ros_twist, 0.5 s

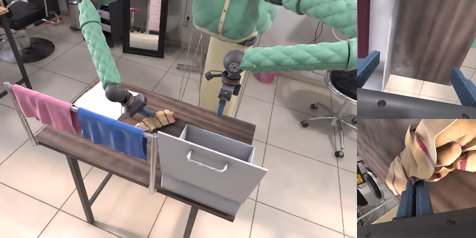R 642 8 800, -50 56 -66, 45 -49 -75, 3. L 536 302 972, 0 0 -100, -96 -28 0, 110. Camera 1330 587 1653, -62 -38 -69, -60 80 10

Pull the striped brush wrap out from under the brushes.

right_twist: {linear: {x: 0.077, y: -0.032, z: 0.000}, angular: {x: -0.07, y: -0.06, z: 0.52}}
right_gripper: {position: 0.004}
left_twist: {linear: {x: 0.000, y: 0.001, z: 0.000}, angular: {x: 0.00, y: 0.00, z: 0.00}}
left_gripper: {position: 0.110}
